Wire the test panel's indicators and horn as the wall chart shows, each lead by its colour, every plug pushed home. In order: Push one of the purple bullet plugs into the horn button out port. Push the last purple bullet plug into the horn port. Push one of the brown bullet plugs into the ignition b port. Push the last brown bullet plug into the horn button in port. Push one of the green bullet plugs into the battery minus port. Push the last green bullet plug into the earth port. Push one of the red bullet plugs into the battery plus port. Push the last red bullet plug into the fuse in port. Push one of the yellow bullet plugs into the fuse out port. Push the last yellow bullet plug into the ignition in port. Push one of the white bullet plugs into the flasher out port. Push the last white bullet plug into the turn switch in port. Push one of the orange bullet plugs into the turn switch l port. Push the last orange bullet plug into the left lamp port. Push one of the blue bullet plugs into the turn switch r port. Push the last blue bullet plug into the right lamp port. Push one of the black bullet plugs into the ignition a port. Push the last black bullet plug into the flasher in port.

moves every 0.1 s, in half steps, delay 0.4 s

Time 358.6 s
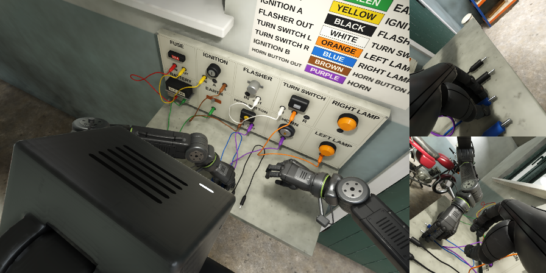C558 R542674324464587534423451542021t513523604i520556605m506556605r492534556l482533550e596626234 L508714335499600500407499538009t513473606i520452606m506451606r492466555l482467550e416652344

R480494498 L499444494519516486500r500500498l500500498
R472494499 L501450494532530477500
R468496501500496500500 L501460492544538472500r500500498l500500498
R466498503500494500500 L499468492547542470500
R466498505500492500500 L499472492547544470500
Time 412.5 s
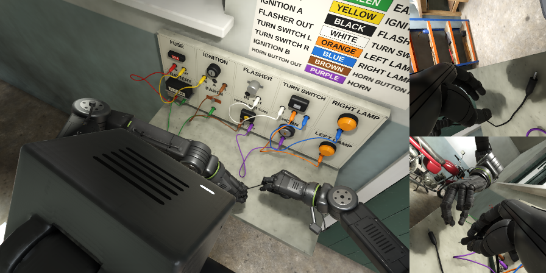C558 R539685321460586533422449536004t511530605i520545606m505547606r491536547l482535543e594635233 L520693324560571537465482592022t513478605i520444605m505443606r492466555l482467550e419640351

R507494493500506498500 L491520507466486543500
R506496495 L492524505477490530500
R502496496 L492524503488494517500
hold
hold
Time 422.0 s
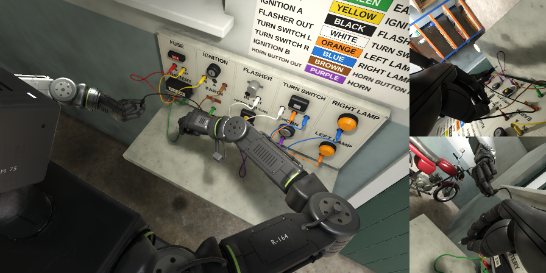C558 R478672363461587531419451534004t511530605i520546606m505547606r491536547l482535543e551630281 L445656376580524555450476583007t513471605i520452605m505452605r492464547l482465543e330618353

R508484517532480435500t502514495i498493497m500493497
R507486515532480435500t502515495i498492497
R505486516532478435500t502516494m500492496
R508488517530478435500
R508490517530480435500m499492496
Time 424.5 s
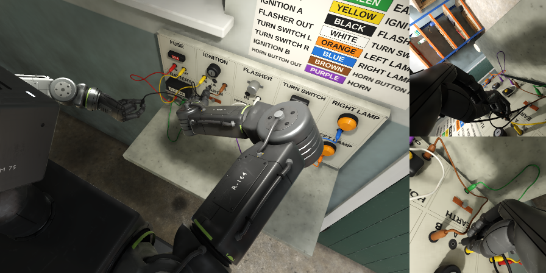C558 R495662394531497595472595512003t511530605i520545606m506547606r491536547l482535543e531598310 L445656376580524555450476583007t513471605i520452605m505452605r492464547l482465543e330618353

R507496505496504502500
R509496509496506502500
R509496509
R507498507
R507498507 Lt501487496
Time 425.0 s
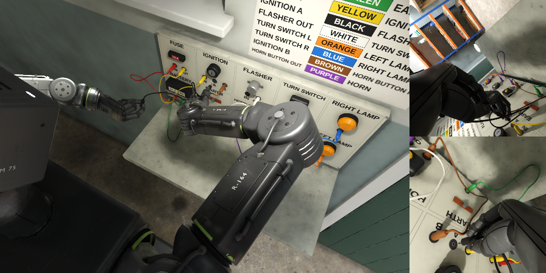C558 R495662395531497595472595512003t511531605i521545606m505547606r491536547l482535543e531598310 L445656376580524555450476583007t513471605i520452605m505452605r492464547l482465543e330618353

R507498509
R509498509
R507498507
hold
Rt502514496i498493498
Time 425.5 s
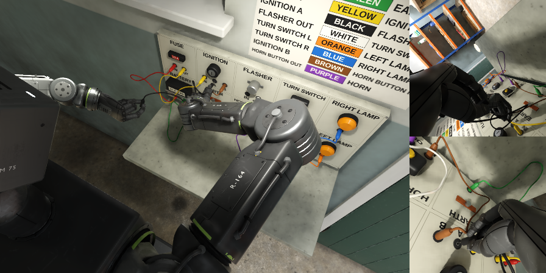C558 R496662397534499594471595511003t511530605i521545606m505547606r491536547l482535543e530597311 L445656376580524555450476583007t513471605i520452605m505452605r492464547l482465543e330618353

Rt503515495m500492496
Rt503516494i497492497
hold
hold
hold
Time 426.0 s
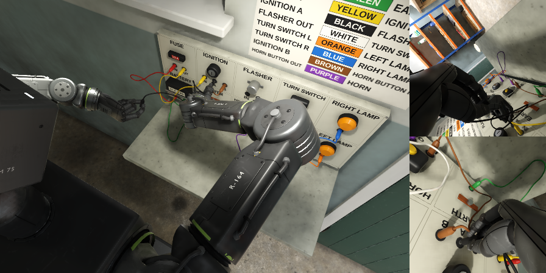C558 R497662398534499594471595511003t511531605i521545606m505547606r491536547l482535543e529598311 L444656376580524555450476583007t513471605i520452605m505452605r492464547l482465543e330618353

R507498505t503519493i497491496m498491495
R509498507t504522492i497489496m498489495
R511496511t504523491
R511496511i497489495m500489495
R511496513
R511498515
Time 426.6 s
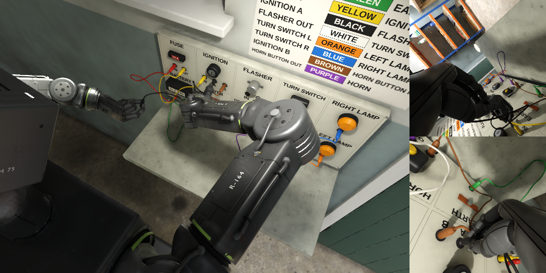C558 R497662398534499594471595511003t511530605i520545606m506546606r491536547l482535543e529598311 L445656376580524555450476583007t513471605i520452605m505452605r492464547l482465543e330618353

R514498517
R514498519
hold
R511498513
hold
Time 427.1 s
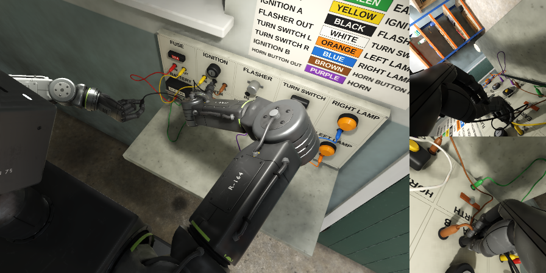C558 R498662400533499594471595511002t510531605i520545606m506547606r491536547l482535543e529598311 L444656376580524555450476583007t513471605i520452605m505452605r492464547l482465543e330618353

hold
hold
R506498503
R502498496t504515494i498494497m499493496r500500501l500500501
R502498496t503501498i500504499m499502498r500498505l501499504
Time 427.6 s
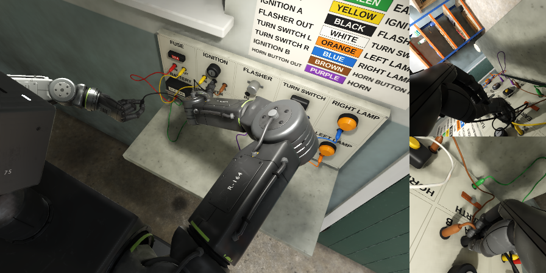C558 R499662401533500594471595511002t510531605i520545606m506547606r491536547l482535543e529598312 L444656376580524555450476583007t513471605i520452605m505452605r492464547l482465543e330618353

R502496496t503492500i501510500m500508499l501498505
R499496492t503491500i501511500m500509500r500498506l501499505
R495498484t502490500i500510500m500508500
R485498467t500496500i499504500m500503500r500500503l500500502 L499502494
R475498446500500502500 L499506494
R457496424493504515500i500499500l500500501 L499514494500502502500
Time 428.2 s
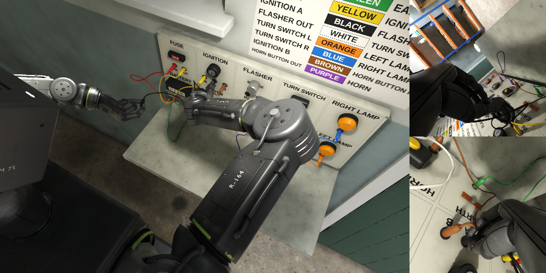C558 R499662401534499594471595511007t511530604i520549605m505550605r491534551l482533546e529598311 L445656376580524555450476583007t513471605i520452605m505452605r492464547l482465543e330618353

R442494409487510529500t500501500i500499500l500500501e509484487 L499518494
R436492417478516546500 L499522494500504504500
R442490433473520559500 L499522494499504506500
R449490450470522565500 L499522494499506506500
R456490460468522567500 L499522494499506508500
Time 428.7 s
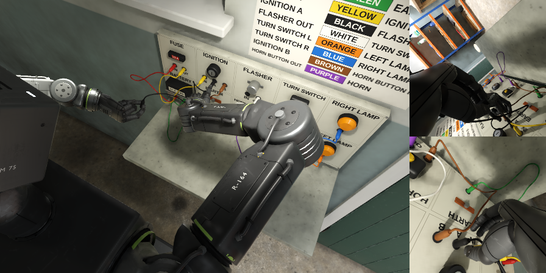C558 R495662393534501594469595510023t513522604i520557605m505557605r491534555l482533549e531597310 L445657376580524555450476583007t513471605i520452605m505452605r492464547l482465543e330618353

R459490468468522569500 L499522494499506508500
R459490470468520569500 L499520494501506508500
R457490472468520569500 L497520494499506508500
R459492474468522569500 L497520494499506508500
R460494478466522569500 L497520494499506506500
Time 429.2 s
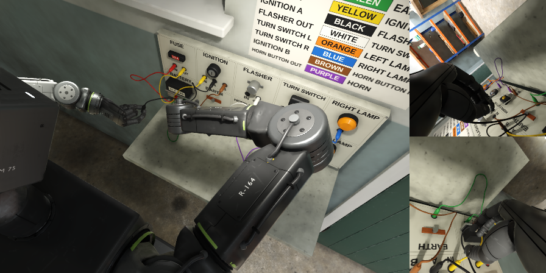C558 R483661379540532586436577501022t513522604i520556605m505557605r491534555l482533550e534595306 L444662375581528552454475585007t513471605i520452605m505452605r492464547l482465543e331620354

R460494480466522571500 L499520494501506506500
R460494482468522571500 L499520494501506506500
R462496483468522569500 L499522494499506508500
R463498485468522569500e517554486 L499522494499506508500
R465500487468522569500e517562484 L499522494499506508500
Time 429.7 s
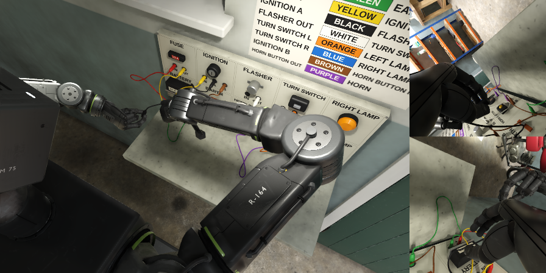C558 R474661373527568568407537500022t513522604i520556605m505557605r491534555l482533550e539597302 L444667374581533548459473587007t513471605i520452605m505452605r492464547l482465543e332621355

R465500491468522569500 L499520494501506506500
R463502491470522567500 L499522494501506506500
R459504496472520563500 L499520494
R454508498475518556500 L499518494498502504500
R454510502484512540500 L499514494
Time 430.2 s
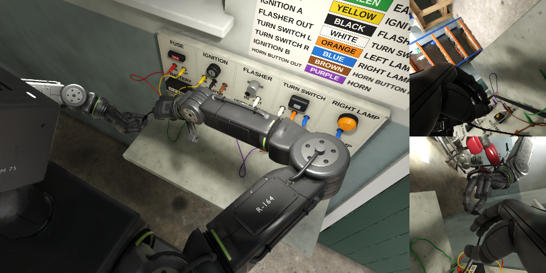C558 R466661370500587549401494511022t513522604i520556605m505557605r491534555l482533550e543607299 L444671373582536545464471589007t513471605i520452605m505452605r492464547l482465543e334622356

R456510506492508523500 L500510496
R470506505497504510500
hold
hold
hold
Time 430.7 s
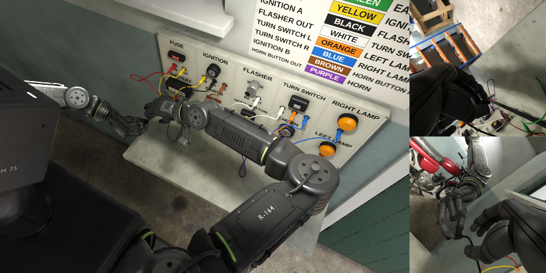C558 R455663369464588531417454532022t513522604i520556605m505557605r491534555l482533550e543623297 L444676373582540542468471590007t513471605i520452605m505452605r492464547l482465543e335624357

hold
hold
hold
L502498496
hold
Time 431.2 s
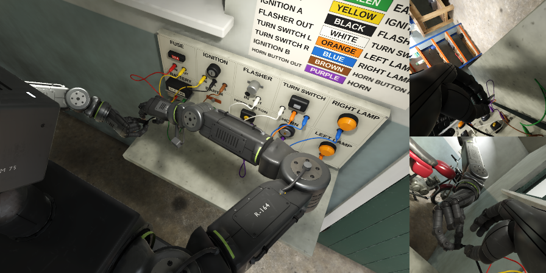C558 R451663370460586531420451534022t513522604i520556605m505557605r491534555l482533550e541625299 L443677373581540542468471590007t513471605i520452605m505452605r492464547l482465543e335624357

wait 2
R496506500
R492516503498498500500
R487526507496498502500
R485532509494496503500
R483536510e479536512
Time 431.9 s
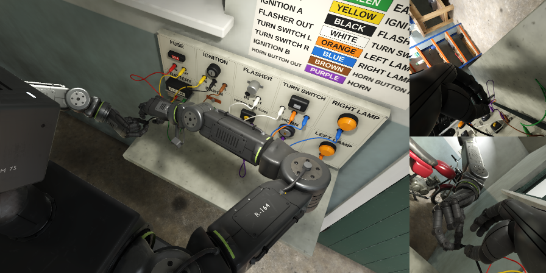C558 R451663370460586531420451534022t513522604i520556605m505557605r491534555l482533550e541625299 L444677372581540542468471590007t513471605i520452605m505452605r492464547l482465543e335624357

R485536509498498502500e479530512
R486528505e483522510
R490520503t500502500i500498500m500498500
R494512501t500504500i500496500m500496500
Rt500504500i500496500m500496500
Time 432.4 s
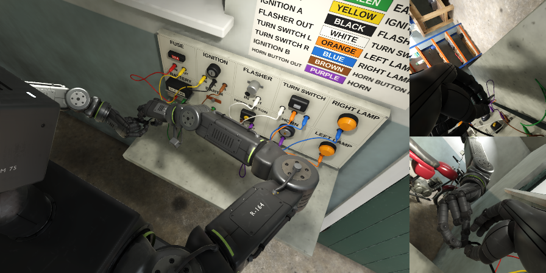C558 R448670372459587527419451534022t513522604i520556605m505557605r491534555l482533550e538630301 L444677372581540542468471590007t513471605i520452605m505452605r492464547l482465543e335624357

Rt500504500i500495500m500496500
Rt500504500i500495500m500496500
Rt500505500i500495500m500496500
Rt500505500i500495500m500495500
Rt500506500i500495500m500495500
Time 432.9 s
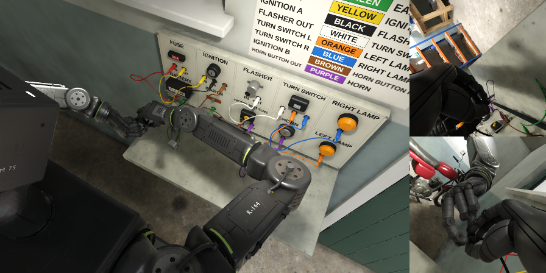C558 R447673373458587527420451533015t513525604i520553605m505553605r491534555l482533550e535634303 L443677372581540542468471590007t513472605i520452605m505453605r492464547l482465543e335624357

Rt501507499i500495500m500495500 Lt499487496
Rt501508499i500499500m500501500
Rt501507498i499498499m500498499
Rt502512497i498496498m499495498r500500499l500500499 Lt500493498i500503499m500503498
Rt502515495i498492497m499492497r500500497l501500498 Lt501500500i500499500m500500501
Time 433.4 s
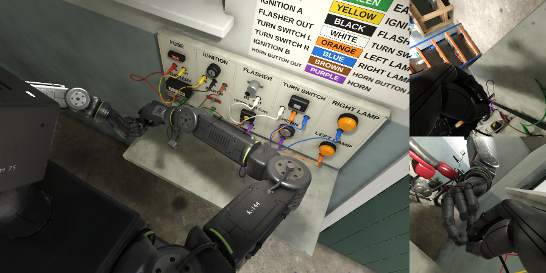C558 R447673373458587527420451533007t512527605i520546606m505547606r491534555l482533550e535634303 L443677372581540542468471590007t514472605i520452605m505453605r492464547l482465543e335624357

Rt502516494m499493496 Lt500501500m500499500
Rm500493496l501500498 Lt500501500i500498500m500498500
Rm500493497r500500498l501500498 Lt500501500i500497500m500497500
Rt503514496i498494498m500494498r500500498 Lt500502499i500497500m500496500
Rt502512497i499495498m500495498r500500498l500500498 Lt500505499i500494500m500492500r500502502l500500501
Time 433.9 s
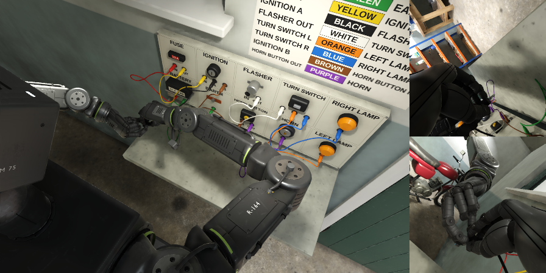C558 R447673373458587527420451534004t511529605i520545605m505546606r491534554l482533549e535633303 L443677372581540542468471590009t514474605i520452605m505453605r492464547l482465543e335624357

Rr500500498l500500498 Lt499504499m500492500r500502503l500502504
Rr500500498 Lt499502500m500495500r500502504
Rr500501498l500500498 Lm500499500r500501505l500501502
Ll500500501
Lt500499500r500499503l501500501
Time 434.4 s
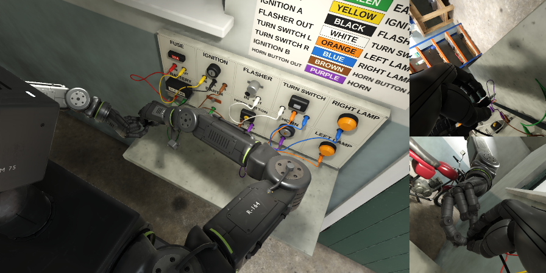C558 R446673373458587527420451533004t512530605i520545606m505547606r492534551l483533546e535634303 L444677372581540542468471590016t513476605i520448605m505448605r492464548l482465543e335624357

Rr500501499l500501499 L498498496r500500502
L491494493l500500501
L483490488r500500501l500500501
L474486482l500500501
R514496495r500501499l500501499 L478484484l500500501
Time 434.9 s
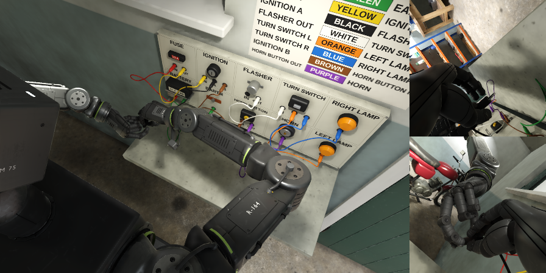C558 R446673373458587527420451533004t511530605i521545605m506547606r492535549l482533544e535634303 L444677372581540542468471590022t513478605i520444605m505444605r492466554l482467547e335624357

R535490491502500496500 L493486487l500500502
R563484488509496485500 L511486489502500498500
R589478484517490466500 L525484490
R597476485526484451500t502513496i498494498m499493497 L533480487502498496500
R591478484529480441500t502515495i498493498e534416481 L535478485500496496500
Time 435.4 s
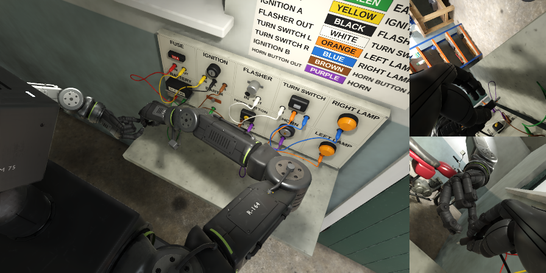C558 R447673373458587527420451533004t511530605i521545605m506547606r492536547l482535543e535634302 L440675370581540542468471590021t513478605i520444605m505444605r492466555l482467549e332621354

R579482487532478435500t502516494m499492496e525414488 L533476485499494494500
R573482489532478433500i497492497 L533478485501494494500
R570484492534478431500 L535478485501494492500
R570486492534478431500 L535478485501494492500e522496522
R570486492534478433500 L537478487501494492500e524496524
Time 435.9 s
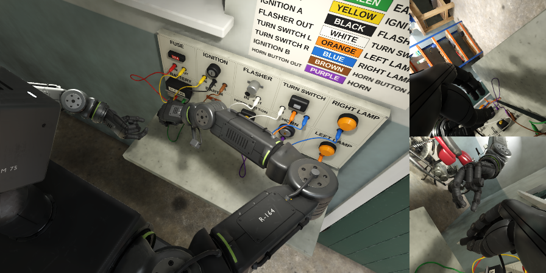C558 R466670370480590538406471520003t511530605i521545606m505547606r492536547l482535542e543625296 L445671368582538544466471589021t513478605i520444605m505444605r492466555l482467550e333622356

R572488493532478433500 L535478485501494494500e522498522
R570488494532478433500 L535478485501494494500
R570490496532478433500 L535478485501494492500
R568490498534480433500 L535478485501494492500
R568494500534480433500 L535478485501492492500
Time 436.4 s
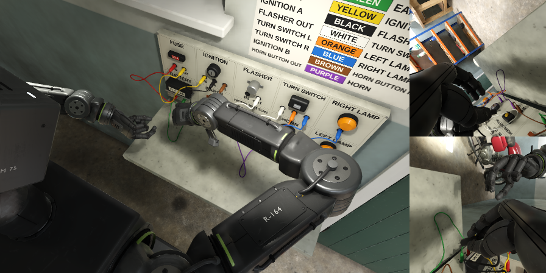C558 R482666370515579560402517502003t511530605i520545606m505547606r492536547l482535542e547609293 L452667366581533548460472587021t513478605i520444605m505444605r492466555l482467550e337622360

R566494502534480433500 L535478485501492492500
R565496504534478433500 L535478485501492492500
R563496506534478433500 L533478487501494492500
R565498510534478433500 L533478487501494494500
R570500516532480437500 L531480489
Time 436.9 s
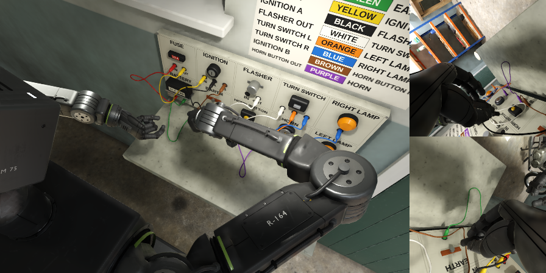C558 R497664371536548580421562498003t511530605i520545606m505547606r492536547l482535542e549604289 L459662364581529552455474585021t513478605i520444605m505444605r492466555l482467550e342625363

R577502525529482443500 L531480487502496496500
R571502532520488458500e505508491 L525484490
R557504533512494475500 L519486490
R537504527505498489500
R518502516 L504496496
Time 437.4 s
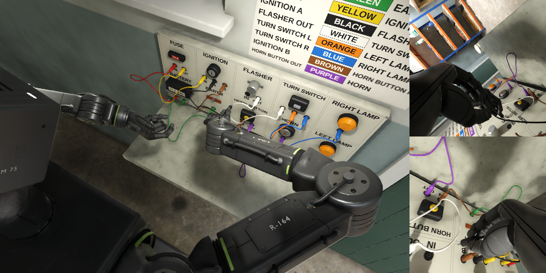C558 R510662373537513592455589506003t511530605i520545606m505547606r492536547l482535542e551606285 L466658362580525555450475583021t513478605i520444605m505444605r492466555l482467550e347633365

Rt503513496i499493497m500493497
Rt503511497i499494498m500494498
hold
hold
R504498504494498503500t502512496
